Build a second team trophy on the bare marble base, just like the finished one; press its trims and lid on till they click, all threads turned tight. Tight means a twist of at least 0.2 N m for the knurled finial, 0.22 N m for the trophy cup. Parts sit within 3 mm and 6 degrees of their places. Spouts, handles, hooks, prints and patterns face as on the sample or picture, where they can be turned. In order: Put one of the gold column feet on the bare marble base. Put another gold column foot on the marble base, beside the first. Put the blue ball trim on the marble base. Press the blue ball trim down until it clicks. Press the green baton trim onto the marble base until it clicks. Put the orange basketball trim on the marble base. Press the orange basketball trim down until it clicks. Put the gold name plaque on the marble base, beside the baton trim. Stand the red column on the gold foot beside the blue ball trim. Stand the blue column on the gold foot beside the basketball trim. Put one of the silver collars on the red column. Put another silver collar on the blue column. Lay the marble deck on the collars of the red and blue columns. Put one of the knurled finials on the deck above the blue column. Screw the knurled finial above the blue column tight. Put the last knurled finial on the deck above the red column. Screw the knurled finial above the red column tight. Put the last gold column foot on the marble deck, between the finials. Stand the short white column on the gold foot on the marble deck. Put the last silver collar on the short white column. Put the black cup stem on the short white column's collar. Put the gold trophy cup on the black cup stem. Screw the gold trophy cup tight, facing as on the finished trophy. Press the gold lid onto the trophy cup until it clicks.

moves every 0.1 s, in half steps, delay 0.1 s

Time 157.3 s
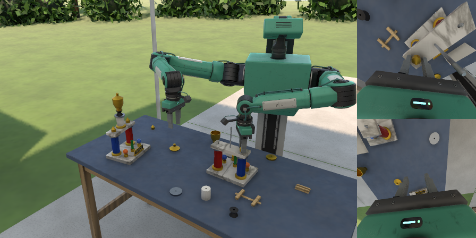C525 R488654565500600501440501420044e469601656 L565677549500600499479501598031e655607535

L504498501500470500500
hold
L502498502
hold
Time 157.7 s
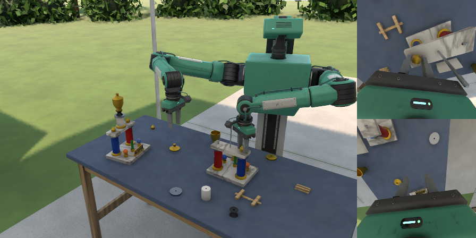C525 R488654565500600501440501420044e469601656 L565677549501600499460501592031e655606535

L502498502500506500488
L502498502500530500500
L502498502500560500500
L502498502500584500500e498512498
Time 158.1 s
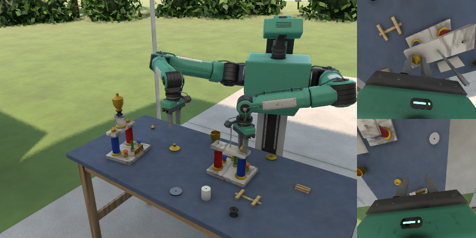C525 R488654565500600501440501420044e469601656 L565677548501600499475501597024e656607535

L502498502500600500494
L500498502500606500500
L501498504502606500500e498516498
L501498504502608500500
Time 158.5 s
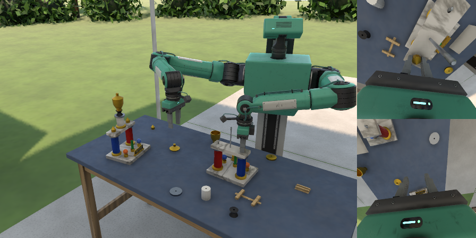C525 R488654565500600501440501420044e469601656 L565677548501600499546500589023e656610534

L503498504500608500500e498514498
L503498504500606500500
L503498504502602500500e498508500
L503498504502582500500
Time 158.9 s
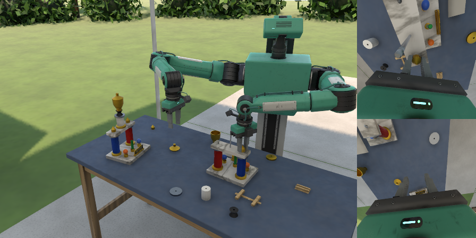C525 R488654565500600501440501420044e469601656 L565677548501600499596500529023e656612534

L503498504500554500510
L503498504500500500507
L503498504500450500500
L502498502500416500500e496496501
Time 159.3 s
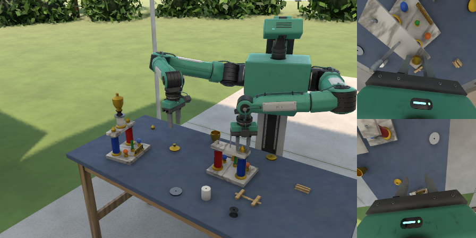C525 R488654565500600501440501420044e469601656 L565677549500600499600500508030e656613534

L502498502500400500500
L502498500500396500500e494488503
L502500502500396500500
L502496502500394500500e496490503
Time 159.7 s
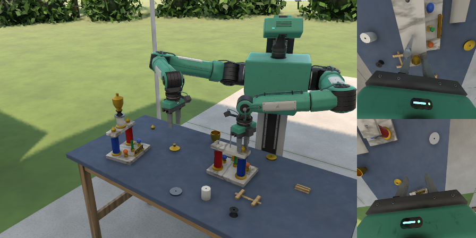C525 R488654565500600501440501420044e469601656 L565677548501600499569500573030e656610534

L502498502500392500500
L502498500500392500500e495484505
L502498502500398500500
L502496502500418500500
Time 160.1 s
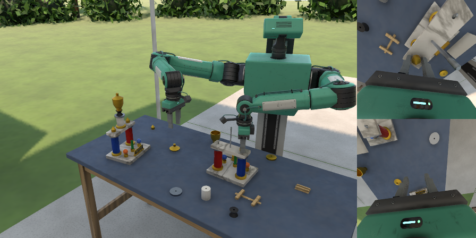C525 R488654565500600501440501420044e469601656 L565677549501600500487501599030e655607535

L504498501500448500488
L504498501500500500500
L502498502500550500500e498508498
L502498502500584500500
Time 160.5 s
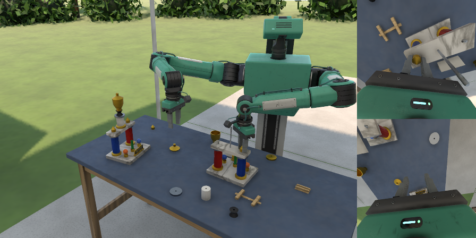C525 R488654565500600501440501420044e469601656 L565677548501600500475501597024e655607535

L502498502500600502500e500512498
L502498502500604500493
L503498504500606500504
L503498504500606500500e498516498
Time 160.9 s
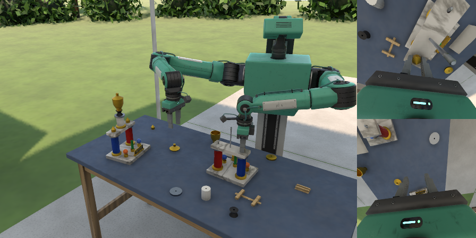C525 R488654565500600501440501420044e469601656 L565677548501600499546500589024e656610534

L503498504500608500500
L503498504502608500500e500514498
L503498504502604500500
L503498504500582500500
